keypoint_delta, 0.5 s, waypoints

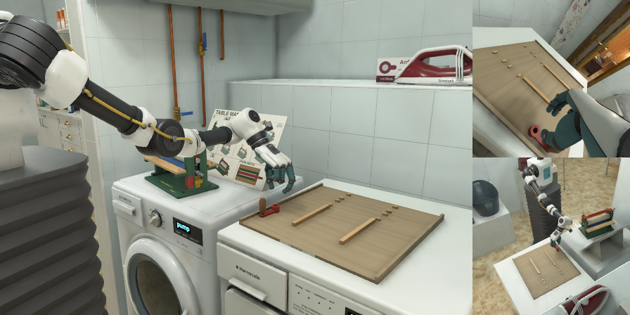R 123 362 1003, 0 100 1, 81 0 -59, 34, tips 15 23 124, 23 71 125, 6 71 125, -10 40 66, -22 39 60. Base. Camera 1306, -1 26 97, 100 2 0

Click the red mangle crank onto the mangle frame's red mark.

R499527500497500502504500497t500500500i500500500m500500500r500500500l500500500 B500500500
